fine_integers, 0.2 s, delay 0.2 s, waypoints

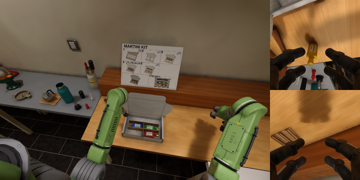R 522 -406 1060, 45 -22 -87, 49 87 3, 34, tips 18 -25 147, 18 25 146, -18 25 146, -18 -25 146. L 487 222 999, 20 32 -92, -93 35 -8, 34, tips 18 25 147, 18 -25 147, -18 -25 147, -18 25 147. Base. Camera 112 12 1629, 69 11 -72, 15 -99 0
52210,-40559,106002,6694,25423,-1359,3424,1840,-2521,14665,1842,2503,14643,-1842,2463,14644,-1842,-2465,14623,48738,22201,99854,-15946,22689,2160,3417,1843,2511,14682,1842,-2506,14664,-1842,-2484,14650,-1842,2495,14662,0,0,0

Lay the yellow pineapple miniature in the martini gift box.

52192,-40628,105974,6697,25420,-1351,3431,1840,-2425,14668,1842,2474,14636,-1842,2456,14611,-1842,-2464,14591,51800,25918,98054,-13789,21834,4270,3354,1843,2455,14671,1842,-2514,14659,-1842,-2557,14622,-1842,2501,14623,5,-56,-7
